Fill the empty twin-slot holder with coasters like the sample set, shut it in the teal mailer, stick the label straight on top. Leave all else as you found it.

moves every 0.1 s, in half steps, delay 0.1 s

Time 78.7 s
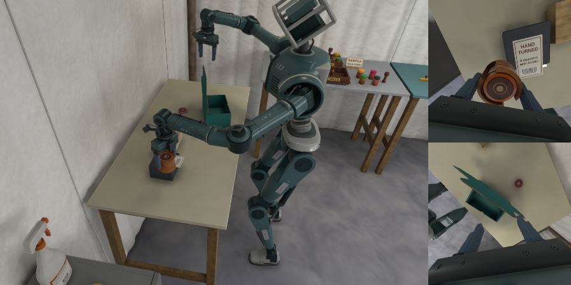C539 R496668643500600500416500554072e553636686 L459720489500600500558500581077e529667464

B482460515
B482459515
B482459515
B482459515
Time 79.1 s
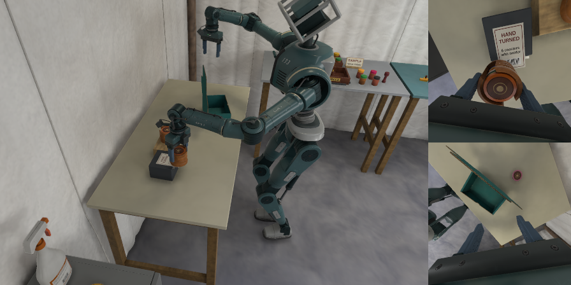C539 R501668654500600500414500550072e556636700 L471720499500600500555500584077e543667478

B482460515
B482461514
B482462514
B483463514
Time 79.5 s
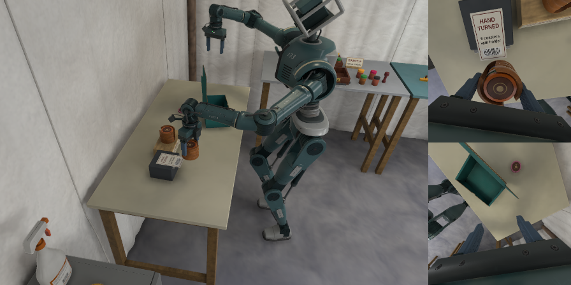C539 R506668666500600500412500547072e559636715 L483720510500600500551500586077e555667492

B484464513
B485465513
B485467512
B486469511
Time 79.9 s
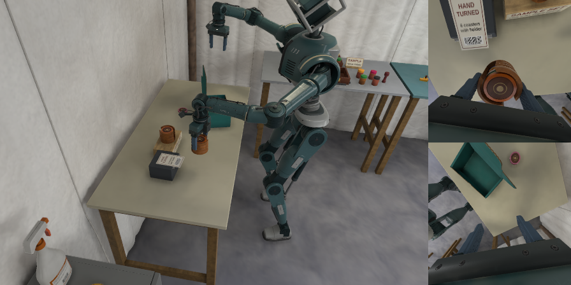C539 R510668677500600500410500543072e561636727 L493720520500600499548501588077e566667505

B486471511
B488473510
B489475509
B490477508
